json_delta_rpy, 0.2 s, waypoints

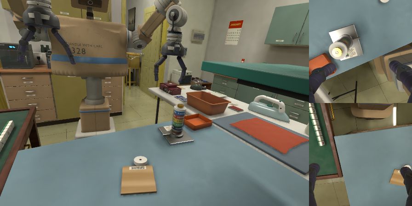R 436 -121 353, 0 0 -100, 0 100 0, 126, tips 0 -74 146, 0 74 147. L 459 321 298, 0 0 -100, -23 -97 0, 87, tips 0 55 146, 0 -49 147. Base. Camera 1049 40 425, -88 33 -35, 32 94 8

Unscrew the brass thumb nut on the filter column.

{"right": {"position": {"x": -0.1, "y": -0.3, "z": 0.0}}, "left": {"position": {"x": 1.9, "y": 30.0, "z": -40.6}, "rotation": {"roll": -0.1, "pitch": 0.1, "yaw": -5.0}, "grip": 0.56, "thumb": {"thumb_x": 0.0, "thumb_y": -8.0, "thumb_z": 0.0}, "index": {"index_x": 0.0, "index_y": 11.0, "index_z": 0.0}}, "base": {"forward": 0.0, "left": -0.1, "turn_left": 0.0}}
